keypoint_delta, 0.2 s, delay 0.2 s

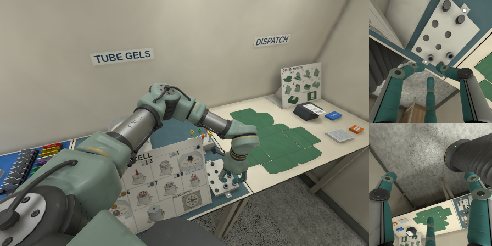R 539 205 -96, 0 100 0, -84 0 54, 142, tips 0 -82 147, 71 41 147, -71 41 147. L 186 584 339, -1 100 0, 8 0 100, 27, tips 0 22 147, 19 -11 147, -19 -11 146. Base. Head 33 40. Camera 1550, 0 65 76, 100 0 0

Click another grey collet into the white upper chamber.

R500500500 L498544500501500496502501505t500500500i499500501m500499501 B500500500
